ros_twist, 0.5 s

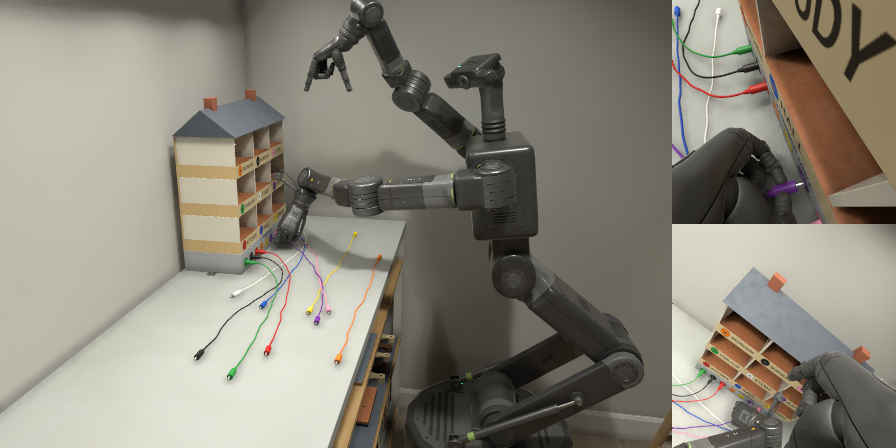R 497 82 497, 0 0 -100, 100 0 0, 72, tips 15 -12 123, 15 106 124, 6 44 74, -10 40 66, -21 39 60. L 684 -12 13, 45 -32 -83, -3 -94 34, 0, tips 16 -37 106, 19 -56 107, 7 -46 62, -10 -44 55, -22 -42 50. Base. Camera 156 1629 602, 19 -94 -30, -98 -20 -1

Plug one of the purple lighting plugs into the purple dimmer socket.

right_twist: {linear: {x: 0.002, y: 0.000, z: 0.000}, angular: {x: 0.00, y: 0.00, z: 0.00}}
right_gripper: {position: 0.072}
right_thumb: {thumb_x: 0.000, thumb_y: 0.000, thumb_z: 0.000}
right_index: {index_x: 0.000, index_y: 0.000, index_z: 0.000}
right_middle: {middle_x: 0.000, middle_y: 0.000, middle_z: 0.000}
right_ring: {ring_x: 0.000, ring_y: 0.000, ring_z: 0.000}
right_little: {little_x: 0.000, little_y: 0.000, little_z: 0.000}
left_twist: {linear: {x: -0.027, y: -0.002, z: 0.000}, angular: {x: 0.00, y: 0.00, z: -0.01}}
left_gripper: {position: 0.000}
left_thumb: {thumb_x: 0.001, thumb_y: -0.006, thumb_z: -0.006}
left_index: {index_x: 0.003, index_y: 0.004, index_z: -0.006}
left_middle: {middle_x: 0.000, middle_y: 0.000, middle_z: 0.000}
left_ring: {ring_x: 0.000, ring_y: 0.000, ring_z: 0.000}
left_little: {little_x: 0.000, little_y: 0.000, little_z: 0.000}
cmd_vel: {linear: {x: 0.000, y: 0.000}, angular: {z: 0.000}}
